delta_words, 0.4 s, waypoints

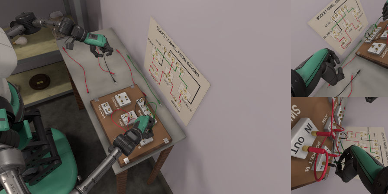R 114 816 403, 75 65 15, -16 -5 99, 0, tips 17 36 106, 19 53 107, 6 45 63, -10 42 56, -22 41 51. L -126 737 748, 30 95 1, -95 30 -7, 5, tips 17 -32 106, 18 -61 107, 7 -43 75, -10 -40 66, -22 -39 60. Base. Camera 900, 8 82 57, 99 -10 0

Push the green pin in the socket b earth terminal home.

R left 11 near 5 tipaway 4 ccw 1 tipleft 9t501506498i501494497m500499500r500500500l500500500 L right 0 tipaway 0 close 1t500500500i500500500m500500500r500500500l501500500 B500500500
